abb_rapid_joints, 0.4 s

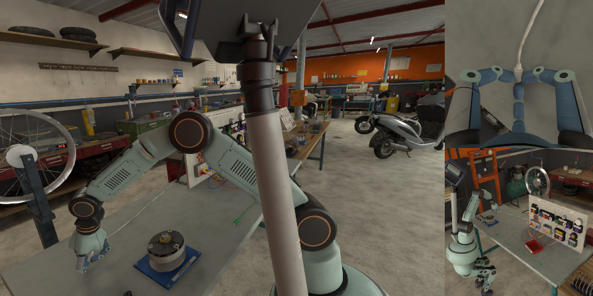R joints -39 35 83 -21 37 -147, 500 386 817, 29 11 -95, -89 -32 -32, 12, tips 0 -16 132, 11 6 132, -11 6 130. Torso joints 142. Base. Camera -187 489 1333, 63 -72 -28, -76 -65 -5
MoveAbsJ [-39.1,34.5,83.2,-20.9,37.1,-147.2], vmax, fine, tool0;
g_MoveTo 11.5;
Set_thumb [0.0,-15.7,132.3];
Set_index [11.2,6.4,132.2];
Set_middle [-11.2,6.0,129.9];
Set_torso [141.8];
Set_base [0.0,0.0,0.0];

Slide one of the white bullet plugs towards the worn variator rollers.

MoveAbsJ [-44.9,33.1,87.5,-23.8,35.8,-142.7], vmax, fine, tool0;
g_MoveTo 8.2;
Set_thumb [0.0,-13.5,131.1];
Set_index [9.4,3.0,130.0];
Set_middle [-11.2,6.1,129.8];
Set_base [0.0,-0.2,0.0];
